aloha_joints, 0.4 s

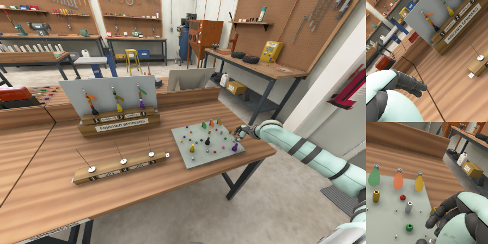R joints -1 74 5 106 72 -58 78, 482 -473 81, 23 35 -91, 83 -56 0, 10, tips 14 23 89, 15 54 90, 5 36 61. L joints -35 84 80 132 131 -105 64, 308 400 318, 0 0 -100, -100 0 0, 81, tips 13 10 103, 18 -89 104, 3 -90 105. Torso joints 227. Base. Head -20 32. Camera 153 -31 549, 72 -29 -63, -34 -94 5
[-0.617, 1.464, 1.404, 2.308, 2.280, -1.828, 1.122, 1.00, 0.013, 0.010, 0.103, 0.018, -0.089, 0.104, 0.003, -0.090, 0.105, -0.012, 1.292, 0.085, 1.849, 1.259, -1.008, 1.362, 0.12, 0.014, 0.023, 0.089, 0.015, 0.054, 0.090, 0.005, 0.036, 0.061, 0.227, 0.000, 0.000, 0.000, -0.352, 0.551]

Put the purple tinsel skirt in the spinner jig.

[-0.616, 1.466, 1.399, 2.307, 2.276, -1.825, 1.121, 1.00, 0.013, 0.010, 0.103, 0.018, -0.089, 0.104, 0.003, -0.090, 0.105, -0.185, 1.233, 0.192, 1.898, 1.154, -0.985, 1.430, 0.17, 0.014, 0.021, 0.090, 0.014, 0.057, 0.091, 0.005, 0.036, 0.062, 0.227, 0.000, 0.000, 0.000, -0.352, 0.551]
